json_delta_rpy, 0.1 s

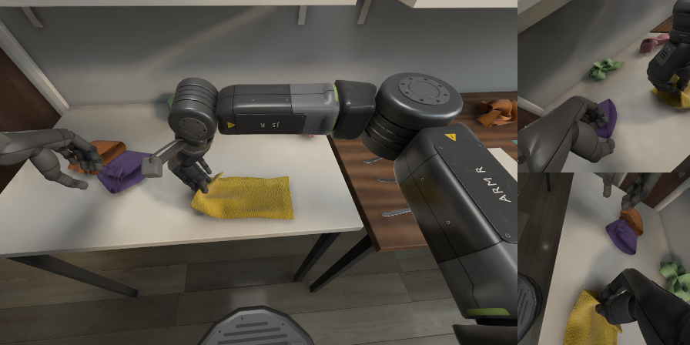R 446 99 58, -15 -29 -94, 49 81 -33, 0, tips 16 39 125, 21 51 126, 6 48 126, -13 47 122, -28 49 109. L 445 308 132, -3 -17 -99, -98 18 0, 30, tips 15 -24 124, 21 -69 125, 4 -69 125, -13 -70 122, -27 -72 109. Base. Head -5 42. Camera 162 -5 469, 61 -7 -79, -9 -100 2

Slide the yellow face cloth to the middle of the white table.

{"right": {"position": {"x": 0.0, "y": 2.2, "z": -2.5}, "rotation": {"roll": -2.1, "pitch": 1.1, "yaw": 1.5}}, "left": {"grip": 0.32}}
